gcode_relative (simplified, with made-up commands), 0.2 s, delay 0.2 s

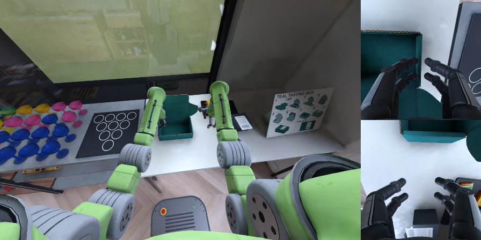R 557 -253 880, 0 0 -100, 100 4 0, 60, tips 18 -38 147, 18 38 146, -18 38 147, -18 -37 146. L 590 81 852, 0 11 -99, 2 99 11, 13, tips 19 15 146, 18 -14 147, -18 -15 146, -18 16 146. Base. Head -7 52. Camera 109 -10 1498, 61 -7 -79, -12 -99 0

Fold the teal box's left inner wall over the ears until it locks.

T1 G91 G1 X0.0 Y0.0 Z0.0 A0.0 B0.0 C0.0 S60.3
T2 G91 G1 X0.2 Y0.4 Z-1.8 A0.0 B0.0 C0.0 S0.0
T2 M100 (thumb) 0.0 -2.5 0.0
T2 M100 (index) 0.0 2.8 0.1
T2 M100 (middle) 0.0 3.2 0.0
T2 M100 (ring) 0.0 -2.2 0.0
